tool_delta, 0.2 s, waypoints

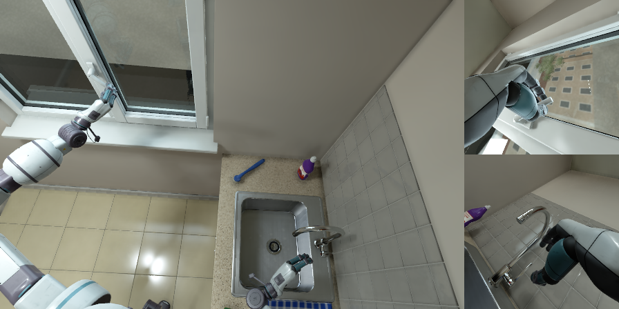R 397 1194 104, 85 41 32, 25 -87 43, 70, tips 22 13 154, 30 104 154, 5 103 155. L -494 886 794, 6 -1 100, -79 61 6, 10, tips 22 -44 153, 31 -74 156, 5 -75 155. Camera 1541, 6 88 48, 100 -7 0

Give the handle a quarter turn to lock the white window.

R502501498500500500501t500500500i500500500m500500500 L496527505498501521490t503474489i498521492m501511496
